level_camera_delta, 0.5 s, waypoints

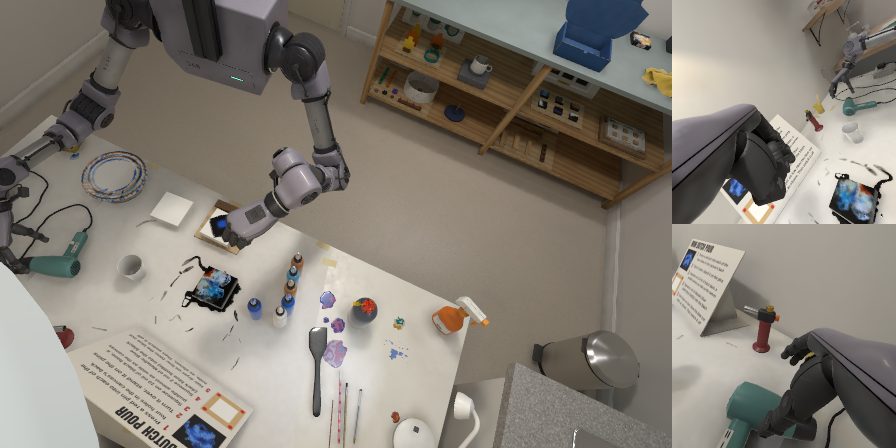R -704 1046 388, 37 91 -18, -12 -15 -98, 88, tips 15 -5 125, 25 98 125, 5 98 126, -15 98 122, -38 95 107. L -134 830 376, -32 93 -19, 81 37 46, 0, tips 21 -44 80, 20 -47 125, 5 -44 74, -11 -40 66, -27 -38 60. Base. Camera 1914, 13 88 46, 99 -14 0

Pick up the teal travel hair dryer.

R498516500t500500500i500500500m500500500r500500500l500501499 L500500500t500500500i500500500m500500500r500500500l500500500 B500500500
